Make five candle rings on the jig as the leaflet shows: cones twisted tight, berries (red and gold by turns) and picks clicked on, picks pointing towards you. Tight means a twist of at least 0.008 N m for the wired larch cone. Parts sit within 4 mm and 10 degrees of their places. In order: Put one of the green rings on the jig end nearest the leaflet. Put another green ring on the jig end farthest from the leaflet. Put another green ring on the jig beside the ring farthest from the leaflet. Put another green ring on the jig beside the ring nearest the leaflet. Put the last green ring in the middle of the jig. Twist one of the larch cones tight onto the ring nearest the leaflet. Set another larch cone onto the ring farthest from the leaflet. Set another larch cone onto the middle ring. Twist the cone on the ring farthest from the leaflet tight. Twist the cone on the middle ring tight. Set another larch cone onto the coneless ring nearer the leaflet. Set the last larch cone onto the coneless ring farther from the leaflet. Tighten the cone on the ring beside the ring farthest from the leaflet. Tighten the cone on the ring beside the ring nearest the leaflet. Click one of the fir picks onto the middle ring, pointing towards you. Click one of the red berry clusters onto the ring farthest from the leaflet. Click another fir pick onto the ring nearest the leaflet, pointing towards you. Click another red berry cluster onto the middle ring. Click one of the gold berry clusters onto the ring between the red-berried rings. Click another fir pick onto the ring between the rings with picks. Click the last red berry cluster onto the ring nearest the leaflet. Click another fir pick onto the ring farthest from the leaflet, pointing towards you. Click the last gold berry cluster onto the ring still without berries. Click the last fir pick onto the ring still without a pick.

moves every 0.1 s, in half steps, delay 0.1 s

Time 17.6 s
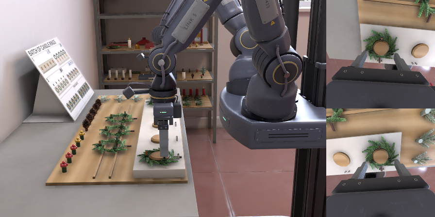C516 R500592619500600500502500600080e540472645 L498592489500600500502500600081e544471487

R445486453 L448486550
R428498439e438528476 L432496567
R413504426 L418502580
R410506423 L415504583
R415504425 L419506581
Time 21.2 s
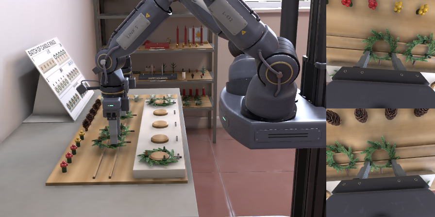C516 R464597587501600500502500600063e512490626 L463597522500600500502500600064e517484504

R532456498 L533454500
R559470499 L558470497
R587484498e542462516 L586484496
R605490498 L605492498498500501500
R607494497 L609496498
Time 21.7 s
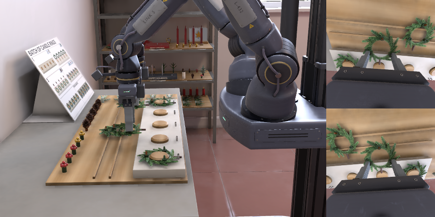C516 R478588587500600500502500600063e521481628 L477588522500600500502500600064e528475502

R598496497500500500500 L598496497
R578504497 L576502498
R559510499 L558510497
R533516500 L534518498
R513518500 L513520500
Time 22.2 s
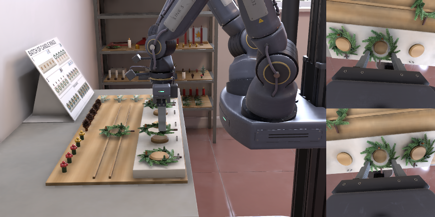C516 R499589587500600500502500600063e531473629 L498589522500600499502501600064e540468500

R503514501 L503512501
hold
hold
hold
hold
hold
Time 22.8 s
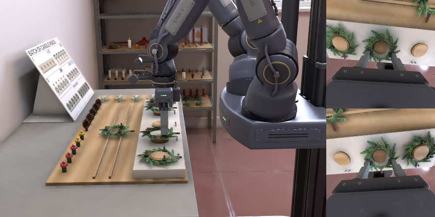C516 R500592587500600500502500600063e530474628 L499592522500600499502501600064e539469501

hold
R502506499 L502508499
R502514499498498501500 L502514499501500502500
R502518499 L502518499
R502516499 L503518501
R502512499 L503514501
R500508500 L502508499
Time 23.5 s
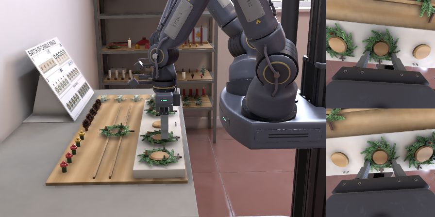C516 R500595586500600500501500600063e528475627 L499595522499600499502501600064e536470502

R501504502 L500504500
L500502500500500500500
hold
hold
R502500499500500500517 L503502501500500500517
L503500501
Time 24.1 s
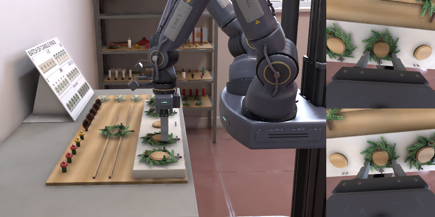C516 R500596586500600500501500600063e527476626 L499596522499600500502500600064e535471502

hold
hold
hold
hold
R501498502
hold
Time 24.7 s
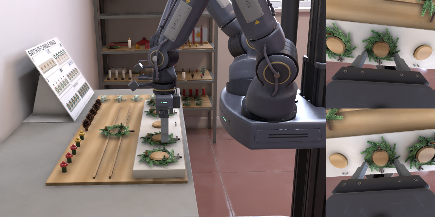C516 R500596586500600500501500600080e527476626 L499596522499600500502500600081e535471502

hold
hold
R502492499 L500484500
R502482499 L499470503
R503472501 L489464514
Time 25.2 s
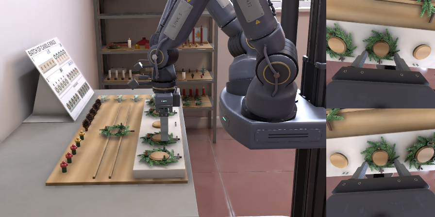C516 R500595586500600500501500600080e527475626 L499594522499600500502500600081e536470502

R503466501 L471470529
R501466502 L448482550e469514519
R503472501 L432496567
R503480501 L420504579
R502486499 L414504586
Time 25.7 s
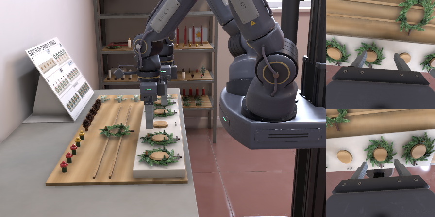C516 R500588587500600500501500600080e532472629 L486590533500600500501500600081e533472505

R500492500 L417504582
L422504575
L436508562
L455512545
L473516528
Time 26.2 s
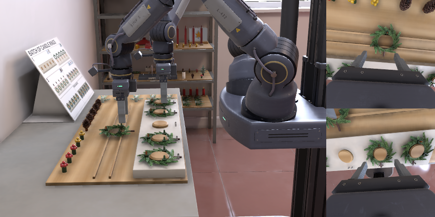C516 R500586587500600500501500600080e534472630 L466592552500600499501501600081e518482518

L488518512
L498512501
R502498499
hold
hold
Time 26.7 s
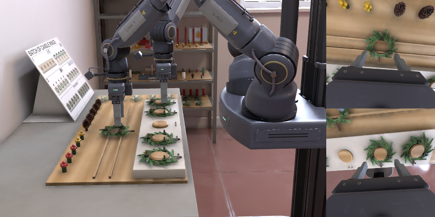C516 R500586587500600500501500600080e534472630 L463595555499600500502500600081e514486522

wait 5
R504498498
hold
hold
hold
L503510501502500499500
L505520502501500497500
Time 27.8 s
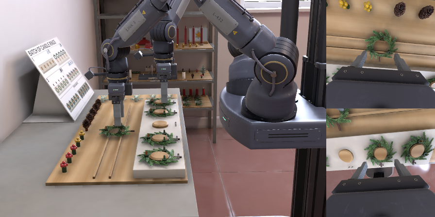C516 R500586586500600500501500600080e534472630 L463595555499600500502500600081e514486522

L505524502
L503522501500500500477
L502518499
L502508499
L502502499
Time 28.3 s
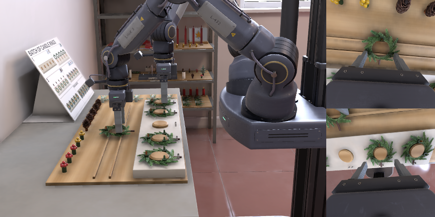C516 R500586586500600500501500600080e534472630 L464601555501600500502500600071e512489523

hold
hold
L502500499500500500492
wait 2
R485500505500500500466 L502484499
R464502512 L502468499
R435502521 L504450500
R411502527 L511446499
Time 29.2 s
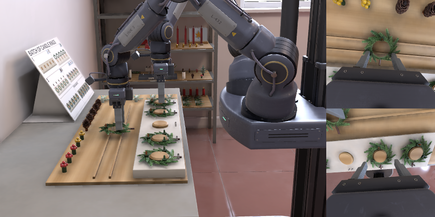C516 R496586588500600500501500600080e532473630 L464598555501600500502500600064e513488522

R387502532501500502500e449542514 L530454499
R375504531 L556470498
R369504527 L585482498
R370502518 L602490497
R375502511 L606494495
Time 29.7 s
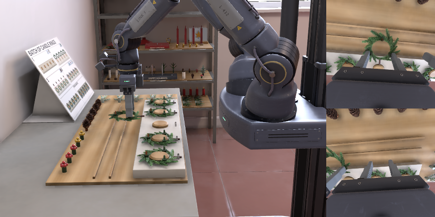C516 R466587595500600500501500600046e519484632 L475588555500600500502500600064e522478519

R383504503 L597498495
R399508500 L582504496
R424510497 L560510497
R454516497 L535516499
R481520498 L513518500
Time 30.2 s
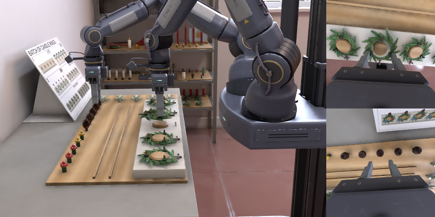C516 R438589596501600500501500600046e504502626 L497589554500600500502500600064e533470518

R496514500 L504512498
L502504499
hold
hold
hold
hold
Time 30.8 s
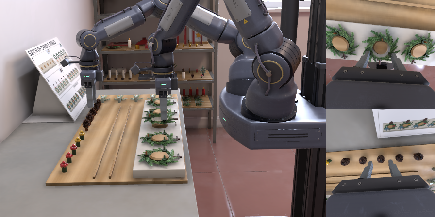C516 R435592596500600500501500600046e502505624 L499591554501600500502500600064e532471519

hold
R502510499 L502506499498502501500
R502524499 L502514499
R503536501 L502518499
R503538501500502500500 L502516499501500502500
R502536499 L502514499
R502528499500500500474 L502510499
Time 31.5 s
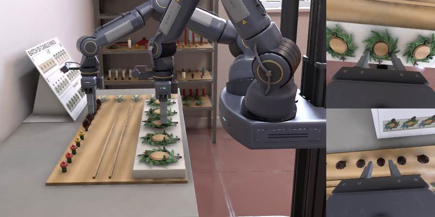C516 R435599596500600500502500600046e501508624 L499595554500600499503501600064e530472521

R500514500
R503506501
hold
R502500499
hold
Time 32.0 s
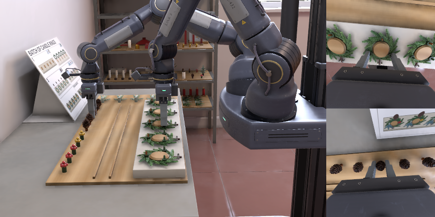C516 R435603596500600500502500600026e500510624 L499596554500600500503500600064e530473522

hold
R502500499500500500493
R502500499498500501504
hold
R502500499500500500500
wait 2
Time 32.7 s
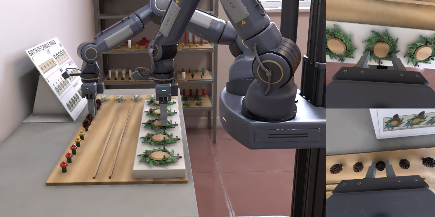C516 R435603596500600499502501600026e500511624 L499596554500600500503500600064e530473521

L500500500500500500517
hold
hold
hold
L502498499
hold
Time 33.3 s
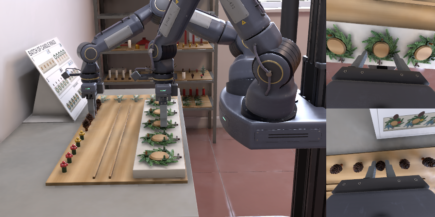C516 R435603596500600500502500600026e500511624 L499596554500600500503500600081e529473521

hold
hold
R502484499 L502492499
R504466500500498500500 L503484501
R515456504500484500500 L503472501
R529460511500464500500e519468531 L503466501
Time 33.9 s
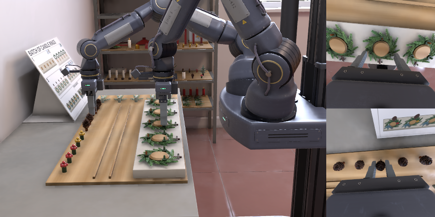C516 R435599596500600500500500600026e501509624 L499594554500600500503500600081e531472521

R547470520500440500500 L502466499
R563480526500422500500 L502470499
R571484529500410500500 L500478500
R576484531500402500500 L500486500
R579484532500400500500 L502492499
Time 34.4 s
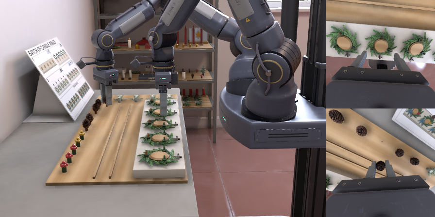C516 R450593602500600500439500579026e508498635 L499586554500600500503500600081e535469517

R578484530500400500500
R578484530500400500500e546478558
R578484530502402499500e547480555
R575484529502402499500
R575484529500402500500
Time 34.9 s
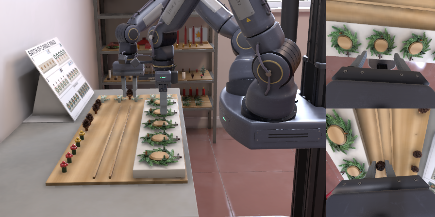C516 R470589611499600500400499499026e521490651 L499586554500600500503500600081e536469517

R572486528499406498500
R567488526501414497500
R554492521502430499500
R542500516500446500500
R526510508500466500500
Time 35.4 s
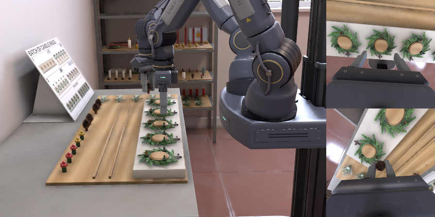C516 R486586618500600500428500430026e534484661 L499586554500600500503500600081e536469517

R512518503500484500500
R504512500
hold
hold
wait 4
R500506500
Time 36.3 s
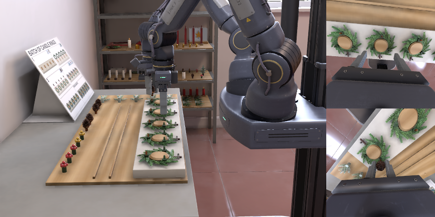C516 R489589619500600500437500423026e535485662 L499586554500600500503500600081e536469517

R500512500
R500516500
R500514500500500500507
R502512499
R502508499500508500500
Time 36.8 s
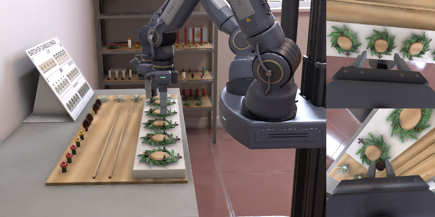C516 R488592619500600500437500423026e533486663 L499586554500600500503500600081e536469517

R502504499500550500500
R502504499500596500500e497490484
R502502499500618500500
R502502499500624500500
R502502499502626499500
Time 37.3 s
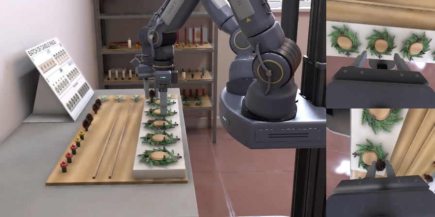C516 R489593619500600500402500480026e533484660 L499586554500600500503500600081e536469517

R502502499502624499500
R502502499500622500500
R500502500500622500500e498488477
R500502500500624500500
R500502500500624500500
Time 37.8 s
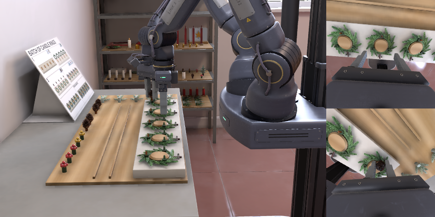C516 R488593619501600500439500579026e533479652 L499586554500600500503500600081e536469517

R502502499500624500500
R502502499502622499500
R502502499502622499500
R500502500500626500500
R501502502501624502500e498492472
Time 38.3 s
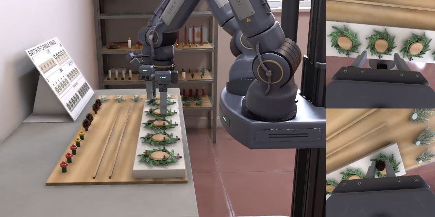C516 R488593619501600500546500589026e533475643 L499586554500600500503500600081e536469517

R501502502501624502500
R503502501500624500500
R502502499500624500500
R502502499500624500500
R503502501502624499500
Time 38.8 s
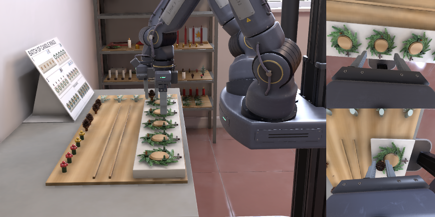C516 R488593619500600500600500498026e534473635 L499586554500600500503500600081e536469517

R503502501502626499500
R502502499501616502500
R502502499501572502500
R502502499500528500500e496502495
hold
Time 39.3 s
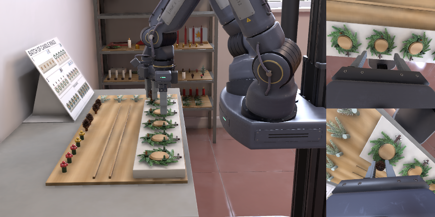C516 R488594619500600500562500422026e534471625 L499586554500600500503500600081e536469517

R503502501500502500500
hold
R503502501500500500512
hold
hold
hold
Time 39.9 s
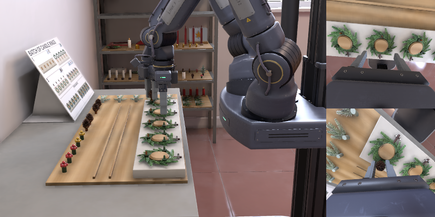C516 R488594619500600500561500421036e534471625 L499586554500600500503500600081e536469517

R502498499500492500500
R502498499500450500500
R502498499500406500500
R500498500500384500500
R500498500500380500500
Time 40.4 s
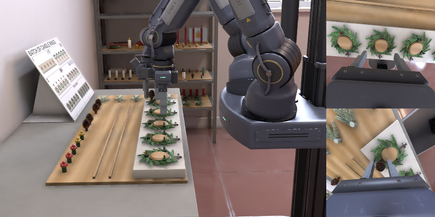C516 R489594619500600500590500457038e533472629 L499586554500600500503500600081e536469517

R502500499500380500500
R501500497500378500500
R501498497500376500500e499514545
R502498499498376501500
R503498501498380501500
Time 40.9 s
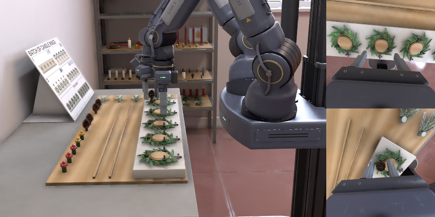C516 R488594619500600500578500562038e533474639 L499586554500600500503500600081e536469517

R502498499500378500500
R501500497500380500500
R501500497500378500500
R502498499500376500500
R502498499500378500500
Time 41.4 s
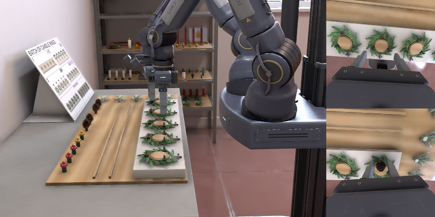C516 R488594619500600500479500598038e533477648 L499586554500600500503500600081e536469517

R502500499500376500500
R502500499500376500500
R502498499500378500500e497520532
R502498499500378500500
R503500501500376500500
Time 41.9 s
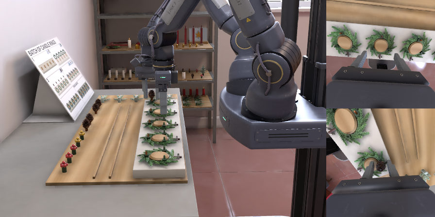C516 R488594619501600500402501522038e533482655 L499586554500600500503500600081e536469517

R502500499500380500500 L502500499
R502498499498378501500
R502498499498386501485
R502500499500428500500e498516519
hold
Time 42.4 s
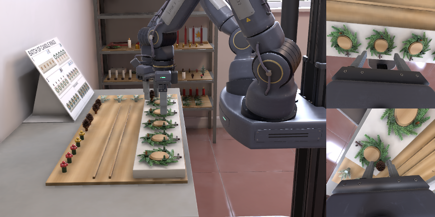C516 R489594619501600500433500426038e532487662 L499586554500600500503500600081e536469517

R502498499
hold
hold
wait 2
R502498499501550502500
R502498499501600502500
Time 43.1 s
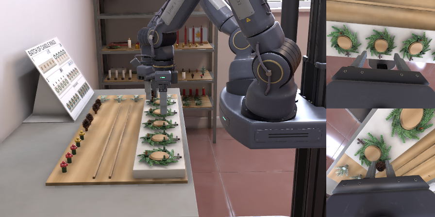C516 R489594619501600500434500425026e532488663 L499586554500600500503500600081e536469517

R501498497500620500500
R501500497500622500500
R500500500500620500500e498486477
R502498499500622500500
R502498499500622500500
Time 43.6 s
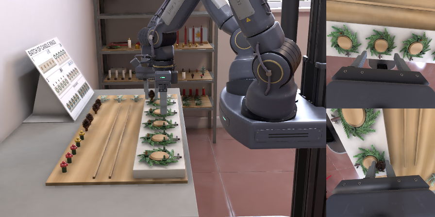C516 R488594619500600500403500524026e532483657 L499586554500600500503500600081e536469517

R502498499502624499500
R502500499502620499500
R500500500500624500500
R500500500500622500500e500490476
R502498499500622500500
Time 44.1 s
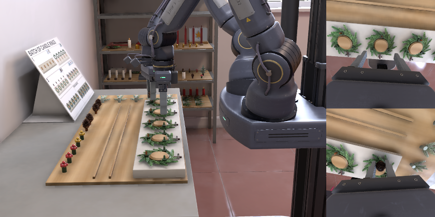C516 R488594619500600500480500598026e533478648 L499586554500600500503500600081e536469517

R502500499500624500500
R502500499501620502500
R502500499502622499500
R502500499500624500500
R502500499500624500500e497490470
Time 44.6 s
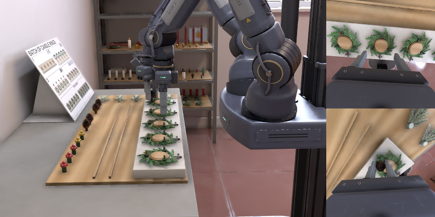C516 R488594619501600500580499560026e533475640 L499586554500600500503500600081e536469517

R503500501500622500500
R503500501502620499500
R502500499502624499500
R502500499501620502500
R502500499501616502500
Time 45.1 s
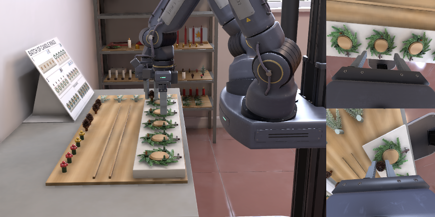C516 R488594619501600500589499454026e533472630 L499586554500600500503500600081e536469517

R502500499500574500500
R502500499500526500500
R504500500500504500500
hold
R504498498500500500520
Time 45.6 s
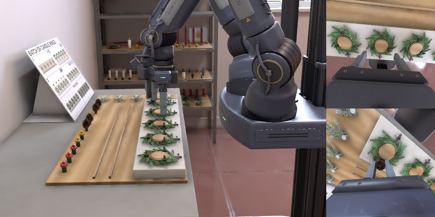C516 R488594619500600500561500421026e533471625 L499586554500600500503500600081e536469517

hold
hold
hold
hold
hold
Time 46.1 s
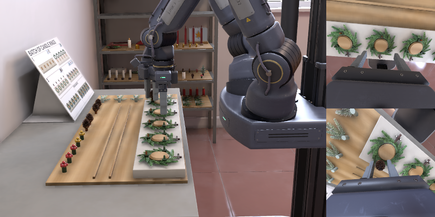C516 R489594619500600500561500421044e533471625 L499586554500600500503500600081e536469517

hold
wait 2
R500482500 L490500502500500500466
R500464500 L478500504
R500446500e536482516 L459500508
R498440501500496500500 L443502511
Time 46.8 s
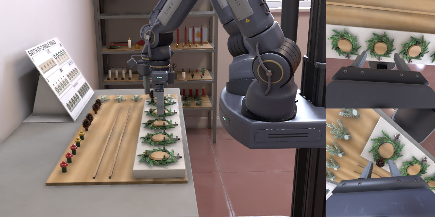C516 R488590619500600500561500421046e536470625 L496586555500600500503500600081e534470517

R486450498500478500500 L424502513
R471468494500458500500 L410502515
R451490494500436500500 L401504515
R439502493500420500500 L399504515e443550515
R432510491500408500500 L396504517e441556516
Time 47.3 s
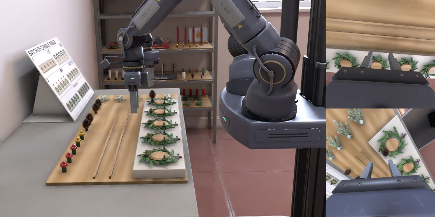C516 R480581618500600500586500448046e539468629 L473587558500600500503500600047e523478521

R430512490500404500500 L400502517
R427512490500402500500 L400502517
R427512490500402500500 L402502516
R430510490498404501500 L412502514
R428510491499402503500 L424502513
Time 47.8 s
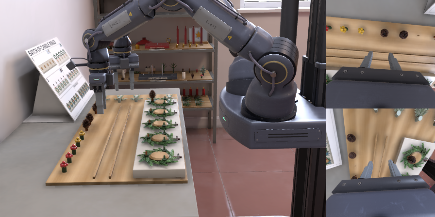C516 R461584615501600500594499533046e524479631 L446588562501600500503500600047e508493527

R430512490499404503500 L443506511
R430512490501402502500 L457512507
R432510491500408500500 L477516502
R439510491500416500500 L494516501
R450512492501428502500 L500508500
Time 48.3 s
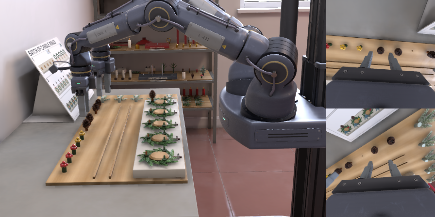C516 R442587613501600500536500593046e511493633 L434592564500600500503500600047e501507532

R462516493501444502500
R478518495499468503500 L502498499
R490520498500486500500
R500512500
hold
